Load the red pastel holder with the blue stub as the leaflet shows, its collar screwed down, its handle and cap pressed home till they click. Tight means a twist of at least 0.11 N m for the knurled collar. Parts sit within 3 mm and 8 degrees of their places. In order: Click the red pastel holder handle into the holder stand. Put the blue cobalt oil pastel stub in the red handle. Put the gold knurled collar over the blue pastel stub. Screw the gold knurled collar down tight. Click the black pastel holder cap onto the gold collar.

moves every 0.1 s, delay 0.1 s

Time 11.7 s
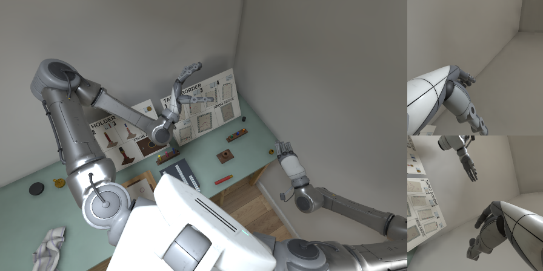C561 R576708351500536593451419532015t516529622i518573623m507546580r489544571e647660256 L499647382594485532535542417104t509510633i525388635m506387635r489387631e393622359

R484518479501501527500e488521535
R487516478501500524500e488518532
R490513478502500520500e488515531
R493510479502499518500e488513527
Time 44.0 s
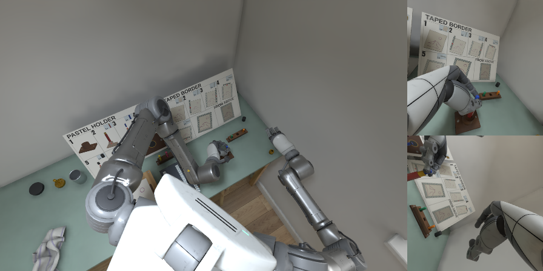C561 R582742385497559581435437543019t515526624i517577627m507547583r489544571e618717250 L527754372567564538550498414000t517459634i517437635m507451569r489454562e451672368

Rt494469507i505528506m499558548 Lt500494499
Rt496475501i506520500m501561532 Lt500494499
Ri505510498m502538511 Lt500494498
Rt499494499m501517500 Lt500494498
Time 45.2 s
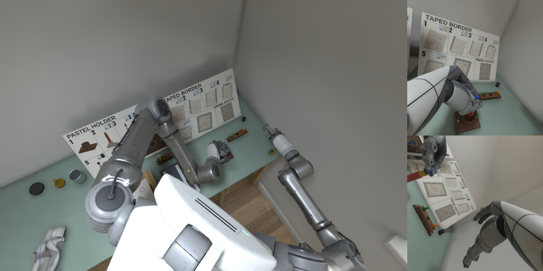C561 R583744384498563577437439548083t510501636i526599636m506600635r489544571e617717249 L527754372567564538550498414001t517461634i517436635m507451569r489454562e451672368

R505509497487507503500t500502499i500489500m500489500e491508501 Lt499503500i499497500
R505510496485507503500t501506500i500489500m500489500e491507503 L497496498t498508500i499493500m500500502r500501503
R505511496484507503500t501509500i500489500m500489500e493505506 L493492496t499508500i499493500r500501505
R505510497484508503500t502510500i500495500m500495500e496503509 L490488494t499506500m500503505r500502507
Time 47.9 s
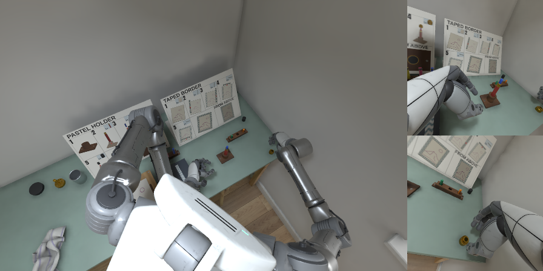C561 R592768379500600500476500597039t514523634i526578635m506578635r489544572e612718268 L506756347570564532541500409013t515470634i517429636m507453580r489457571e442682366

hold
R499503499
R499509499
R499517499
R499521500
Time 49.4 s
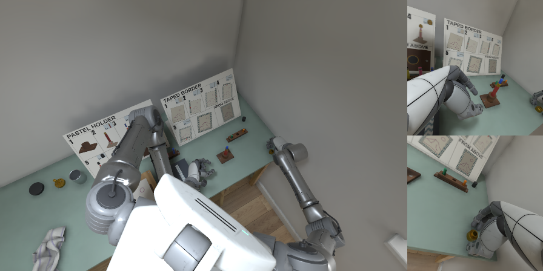C561 R592780379500600500476500597039t514523634i526578635m506579635r489544572e608721268 L506756347570564532541500409013t515470634i517429636m507453580r489457571e442682366

Ri500495500
Rt501504500i500495500m500495500
Rt501503500i500495500m500495500
Rt501503500i500495500m500495500
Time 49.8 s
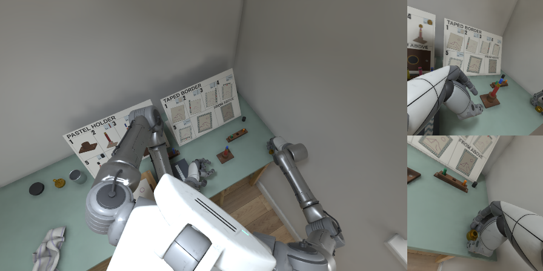C561 R592780379500600500476500597028t515528634i526572635m506572635r489544572e608721268 L506756347570564532541500409013t515470634i517429636m507453580r489457571e442682366

Rt501503500i500495500m500495500
Rt501504500i500495500m501495500
Ri500495500m501495500
Rt500499500i500499500m500495500
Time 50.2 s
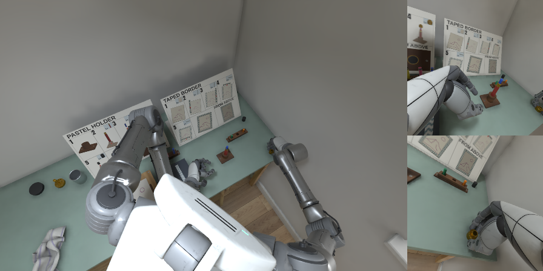C561 R592780379500600500476500597020t515531634i526567636m507566636r489544572e608721268 L506756347570564532541500409013t515470634i517429636m507453580r489457571e442682366

Rt500505499i499497499m500498499
Rt501514496i499494497m499495497r500500497
Rt502518495i499493497
R499494499t501516496i499493498m500494497r500500497
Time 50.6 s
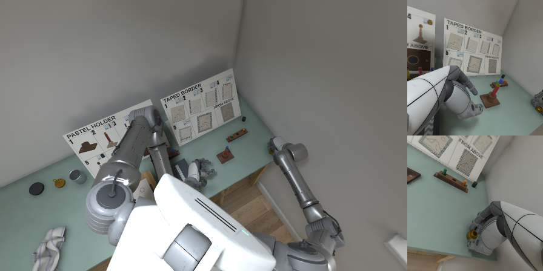C561 R592780379500600500476500597018t515531634i525566635m507565635r489544571e608721268 L506756347570564532541500409013t515470634i517429636m507453580r489457571e442682366

R499488499500499500500t501515496i499492498r500500497
R498479499500498500500t501515496i498491498m500493497r500500497
R496471500500497500500t501515496r500500497
R491463499500495500500t501517495i498490497m499492497r500500497
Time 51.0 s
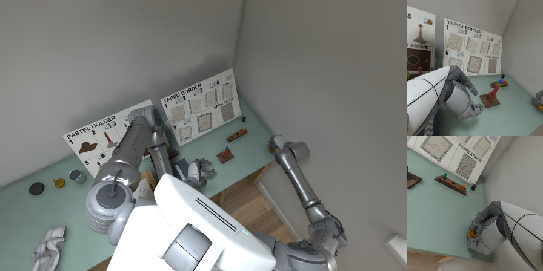C561 R592776379500600500474500597017t516533634i526566636m507565635r489544567e610719268 L506756347570564532541500409013t515470634i517429636m507453580r489457571e442682366

R486457498500493500500t501518494r500501497
R477454497500490500500t502520494i498489496m499491496r500501497
R469454497499488500500t502520494i498488496r500501497
R461459496499487500500t502520494m500491496r500501498
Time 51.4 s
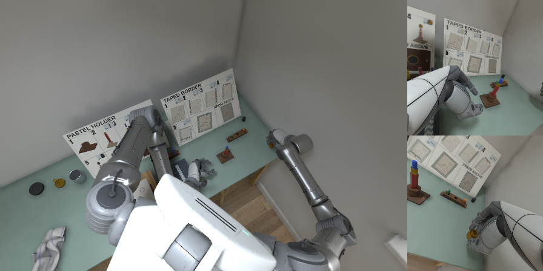C561 R586760379500600501465499594016t516533634i526566636m506565635r489544563e615714270 L506756347570564532541500409013t515470634i517429636m507453580r489457571e442682366

R456463496500486500500t501520493r500501498
R451469495500485501500t501520493r500501499
R448474495499484501500t501520493r500501499
R446479495499484501500t501520493
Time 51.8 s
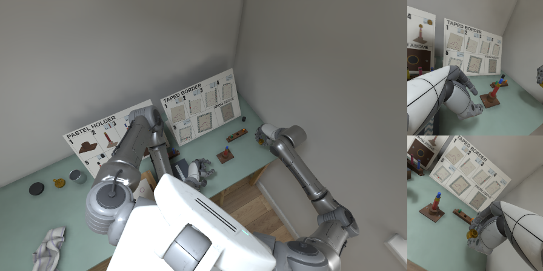C561 R567744376500600501446499584016t516533634i526566636m507564635r489546560e616710276 L506756347570564532541500409013t515470634i517429636m507453580r489457571e442682366

R445484495499484500500t501520494
R444490494500483500500t501520494
R445495494500483501500t501520494
R450502494500483501500t501520493
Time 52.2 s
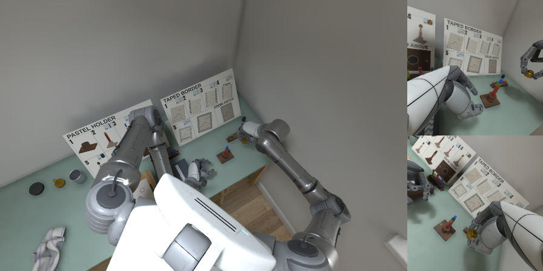C561 R548739375501600500430500571016t516533634i526566636m507564635r489546560e612709286 L506757347570564532541500409013t515470634i517429636m507453580r489457571e442682366

R457507495500485501500t501520493
R468513496500487500500t501520493
R479515498500490500500t501520494
R489514498500494501500t501520494
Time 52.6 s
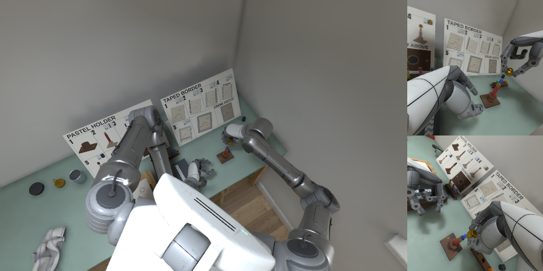C561 R530742373500600500416500554016t516533634i526566636m507564635r489546560e605710294 L506756347570564532541500409013t515470634i517429636m507453580r489457571e442682366

R496511498500497501500t501520494
R500506498t501520494
Rt501520493
Rt501520493
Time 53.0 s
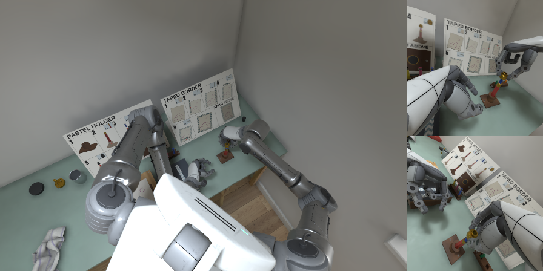C561 R527747372500600500413500549016t516533634i526565636m507564635r489546560e603711294 L506756347570564532541500409013t515470634i517429636m507453580r489457571e442682366

Rt501520493
R500500500t501520494
R501503500t501520494
R501507500t501520494
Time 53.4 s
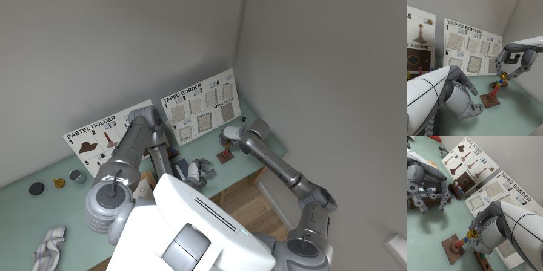C561 R527747373500600500413500549016t516533634i526566636m507564635r489546560e603711294 L506756347570564532541500409013t515470634i517429636m507453580r489457571e442682366

R501510499t501520494
R501511499t501520493
R500512499t501520493
R499512499t501520493
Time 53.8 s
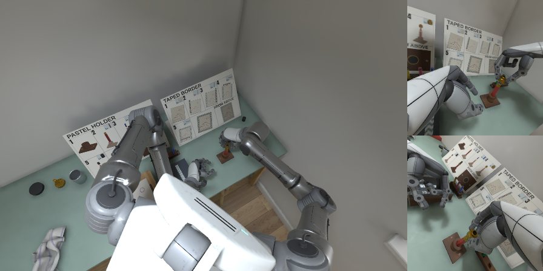C561 R528751373500600500413500549016t516533634i526565636m507564635r489546560e602712293 L506756347570564532541500409013t515470634i517429636m507453580r489457571e442682366

R499511499t501520494
R500509499t501520494
R500505499t501520494m500492497
Rt501520494
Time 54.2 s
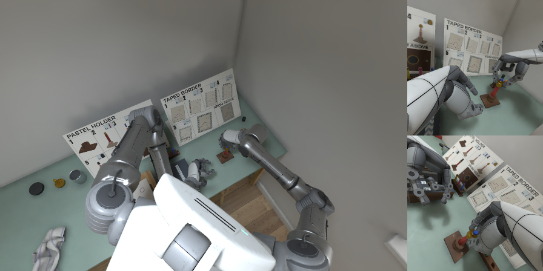C561 R528756373500600500413500549016t516533634i526565636m507564635r489546560e601713292 L506756347570564532541500409013t515470634i517429636m507453580r489457571e442682366

Rt501521493
Rt501521493
R499500499500501500500t501521493
R499499499500508500500t501520493
R500499499500516500500t501521493
R500500499500528500500t501521493e480525481
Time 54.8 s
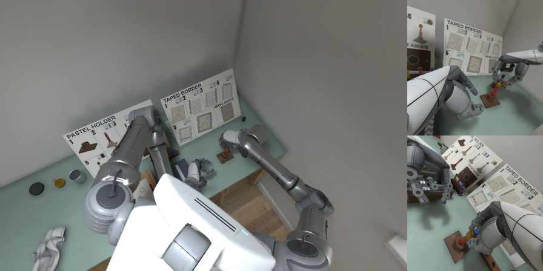C561 R528756373500600500415500553016t516533634i526565636m507565635r489546560e601714291 L506757347570564532541500409013t515470634i517429636m507453580r489457571e442682366

R499500499500538499500t501520493
R499500499500545499500t501520493
R499500499501549499500t501520493
R499500499500551499500t501521493
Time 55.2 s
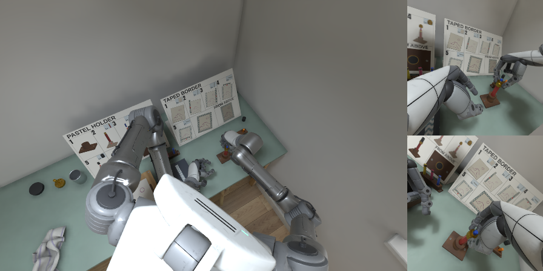C561 R528756373499600499450500587016t516532634i526565636m507564635r489546560e590726282 L506756347570564532541500409013t515470634i517429636m507453580r489457571e442682366

R499500499500552499500t501521493e461512502
R498500499500552499500t502521493e483496521
R499500499500551498500t501521493e485490529
R499500500500548499500t502521493e468496524
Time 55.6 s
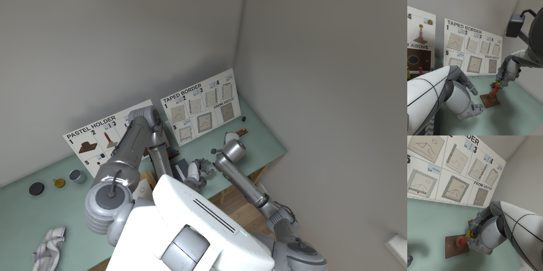C561 R528756373499600500520501598016t516532634i526565636m507564635r489546560e575732281 L506756347570564532541500409013t515470634i517429636m507453580r489457571e442682366

R499500500500544499500t502521494
R499499499500534499500t502521493
R498500499499524499500t502522493
R499500500499513499500t502521493
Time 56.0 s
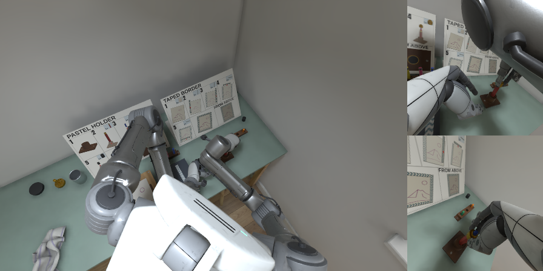C561 R528756372499600500569501572016t516532634i526564635m507564635r489546560e561732287 L506756347570564532541500409013t515470634i517429636m507453580r489457571e442682366

R499500500500505499500t502521493i497489496
Rt502521493
Rt502521493
Rt501516495i498492497m500494497
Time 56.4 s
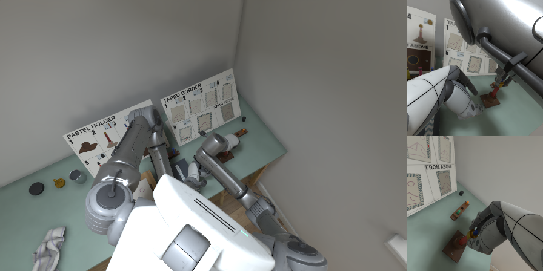C561 R528756372500600500580500560016t516532634i526565635m507564635r489546560e556731288 L506756347570564532541500409013t515470634i517429636m507453580r489457571e442682366

Rt500505499i500497499m500498499
Rt500499500i501500500m500501500
hold
Rt500499500i500501500m500501500
Ri499501500
R500499499500498500500t500498500i499504500m500503500
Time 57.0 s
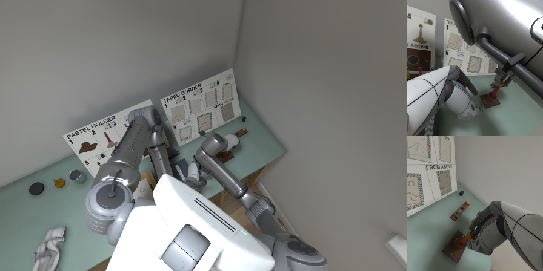C561 R528756373500600500580500560020t515530634i526566636m507566635r489546560e556731288 L506757347570564532541500409013t515470634i517429636m507453580r489457571e442682366

R500499499500491500500t499494500i500508500m500508500r500499503
R500499499500482500500t499495500i500507500m500509500r500498506e524499498
R501499499500469500500t500498500m500505500r500497507
R502499499500458501500t500501500r500498507
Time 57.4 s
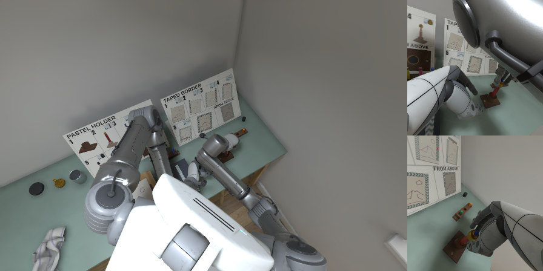C561 R528756373500600500572500570031t514526634i526573636m507573635r489545563e561731288 L506756347570564532541500409013t515470634i517429636m507453580r489457571e442682366

R501499499500449501500t500502500r500499505e561488492
R501499499500446501500
R500499499500444501500r500500502
R500499499500444502500e562464509
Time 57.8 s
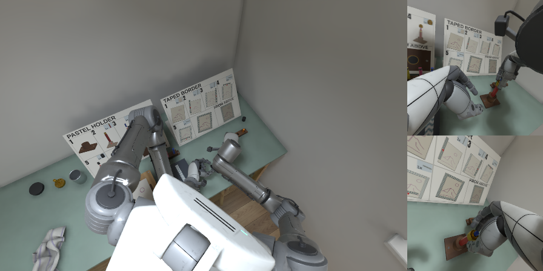C561 R528756373501600500513500599032t515527634i526574636m507575635r489543570e583727285 L506756347570564532541500409013t515470634i517429636m507453580r489457571e442682366

R500498499500444502500
R501497499500445502500
R500497499500445502500
R500497500499444502500
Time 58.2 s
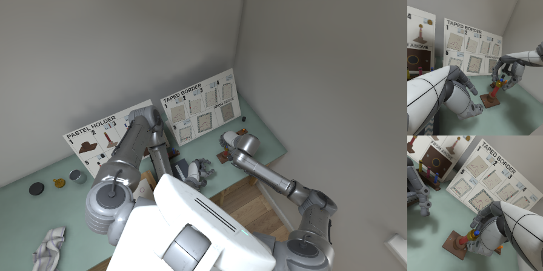C561 R528757373502600500439501579031t515527634i526574636m507575635r489543571e605710292 L506756347570564532541500409013t515470634i517429636m507453580r489457571e442682366

R501498500499445502500e508443545
R501497501499446502500
R499497499499447501500
R498495499499451501500
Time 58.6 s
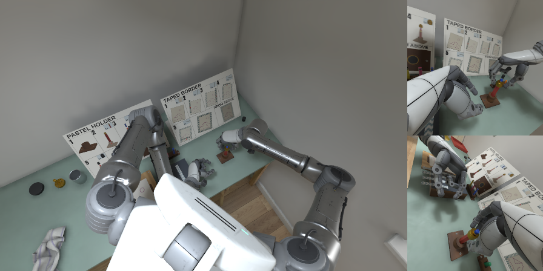C561 R528757373501600501403501522031t515527634i526574636m507575635r489543571e610689308 L506757347570564532541500409013t515470634i517429636m507453580r489457571e442682366

R498497499499461501500
R498497499499472501500
R499498499499485500500
hold
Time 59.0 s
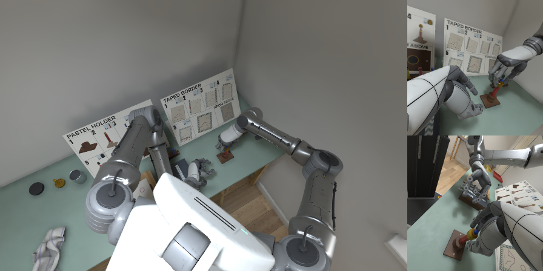C561 R528756373499600501409500458031t515527634i526574636m507575635r489543571e600684319 L506757347570564532541500409013t515470634i517429636m507453580r489457571e442682366

hold
hold
hold
Rt500502500i500497500m500498500
Rt501505500i500494500m500495500
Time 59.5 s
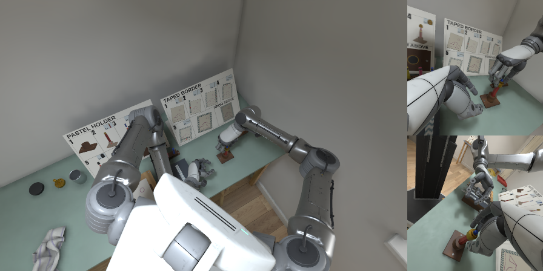C561 R528756373500600500411500454031t515527634i526574636m507575635r489543571e598684320 L506757347570564532541500409013t515470634i517429636m507453580r489457571e442682365

Rm500495500
Rt501504500i500494500m500495500
Rt501504500i500494500m500495500
Rt500499500i500498500m500495500
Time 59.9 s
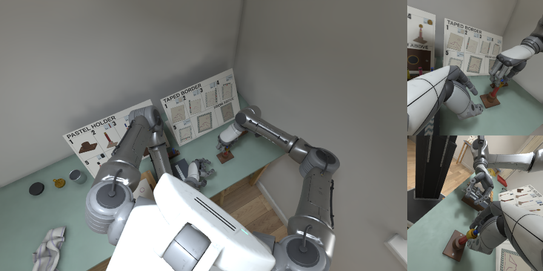C561 R528756373500600500411500454021t515531634i526568636m507569635r489543571e598684320 L506756347570564532541500409013t515470634i517429636m507453580r489457571e442682366

Rm500495500
Rm500494500
Rt501506499i499495499m500498499
Rt501514497i499491498m499495497r500501498
Rt502521494i498488496m499492495r500500497
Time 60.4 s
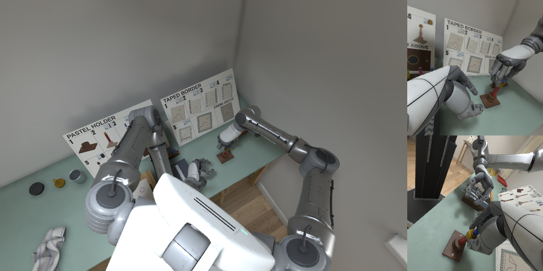C561 R527756373500600500411500454018t515531634i526567636m507564636r489543571e598684320 L506756347570564532541500409013t515470634i517429636m507453580r489457571e442682366

Rt501516496i499490497m499493497r500500497
R500499498500501500500t501515496r500500497
R500499498500508500500t501515496i498489497r500500497
R500499499500518500500t501516495r500500497
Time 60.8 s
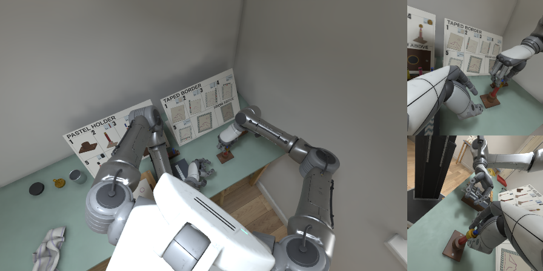C561 R527756373500600500411500455016t516532634i527566636m506563635r489544567e598684320 L506757347570564532541500409013t515470634i517429636m507453580r489457571e442682366

R501500499500532500500t501518494i497489496m500494497r500500497
R502500499500543500500t501520493i497487495m500494497r500501497
R502500498500550500500t501521493m500493497r500501497
R501500498501554500500t501520493i498486495r500501497
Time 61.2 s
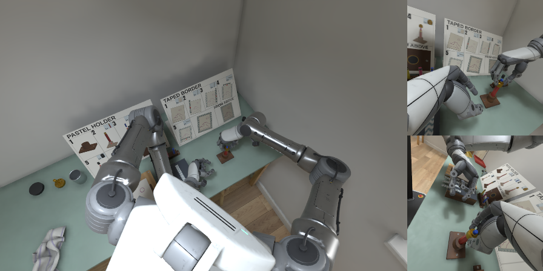C561 R528756373501600499400501502015t516533634i526567636m506563635r489544563e607686313 L506756347570564532541500409013t515470634i517429636m507453580r489457571e442682366

R499500498501555501500t501520494r500501498e509541459
R499500498501555501500t501520494
R499500498501556501500t501520493r500502499
R498500498501556500500t501521493m500494497
